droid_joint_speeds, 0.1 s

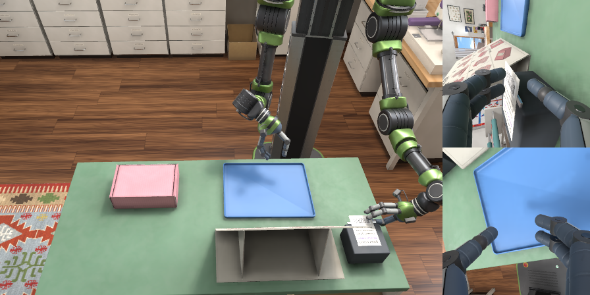R joints 12 5 128 65 -98 108, 524 -154 971, 43 32 -84, -5 -92 -38, 48, tips 0 -33 145, 12 32 147, -12 32 147. L joints 14 45 53 32 -98 -90, 731 187 927, 16 -94 -31, -5 30 -95, 27, tips 0 23 145, 12 -22 147, -12 -22 147. Torso joints 557. Base. Camera 1432 -247 1971, -67 -9 -74, -14 99 1

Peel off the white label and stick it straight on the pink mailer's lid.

[0.00, 0.00, 0.00, 0.00, 0.00, 0.00, 0.62, 0.000, 0.000, 0.000, 0.000, 0.000, 0.000, 0.000, 0.000, 0.000, 0.01, 0.00, 0.02, 0.00, -0.02, 0.00, 0.78, 0.000, 0.000, 0.000, 0.000, 0.000, 0.000, 0.000, 0.000, 0.000, 0.000, 0.000, 0.000, 0.00]
